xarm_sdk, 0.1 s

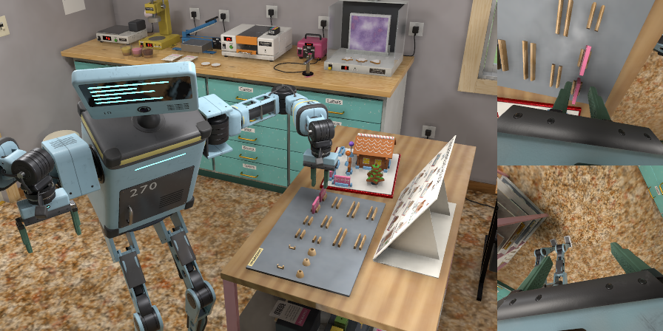R 328 -375 261, 0 0 -100, 0 -100 0, 110. L 326 511 91, -1 0 -100, -84 -54 0, 32. Base. Camera 1457 -499 1012, -74 47 -49, 56 83 -4
right.set_servo_cartesian([328.4, -375.0, 260.8, 180.0, -0.1, 0.0])
right.set_gripper_position(850)
left.set_servo_cartesian([326.2, 511.3, 91.1, 179.8, 0.3, -57.4])
left.set_gripper_position(247)
base.move(0.0, 0.0, 0.0)

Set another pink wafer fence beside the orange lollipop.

left.set_servo_cartesian([344.7, 484.0, 86.1, 179.9, 0.3, -58.2])
base.move(0.0, 0.1, 0.0)
